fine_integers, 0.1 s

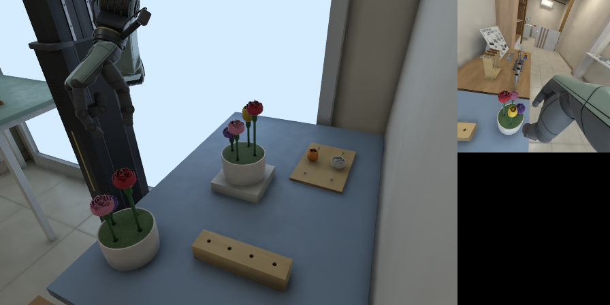R 348 -348 263, 32 -12 -94, -34 -94 0, 28, tips 19 24 149, 19 89 150, 8 52 89, -13 48 79. Camera 802 -736 525, -37 76 -53, 91 41 -5
34754,-34754,26314,29861,-5227,5274,2778,1920,2362,14851,1924,8862,14951,805,5238,8913,-1349,4811,7949

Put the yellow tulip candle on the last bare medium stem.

done
